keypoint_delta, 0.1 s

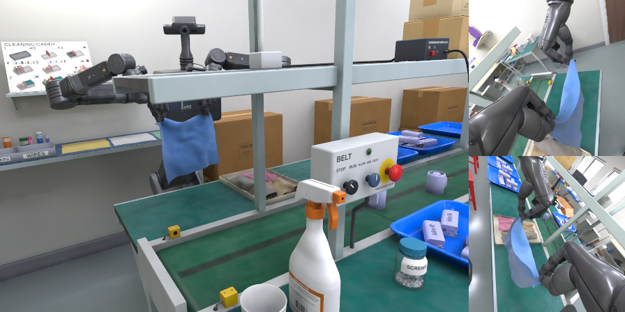R -262 164 1118, 6 100 -1, 97 -6 -24, 0, tips 15 35 123, 23 45 124, 6 42 123, -10 43 56, -22 41 51. L -120 164 1206, -1 100 -5, 27 5 96, 0, tips 15 -31 124, 22 -43 123, 4 -42 123, -10 -43 56, -22 -42 51. Base. Camera 461, -1 27 96, 100 5 0

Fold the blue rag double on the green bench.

R471503492500500501500500501t502513495i498494497m499497498r500500500l500500500 L472503494500499499500499499t501486496i499503498m501503498r500500500l500500500 B500500500
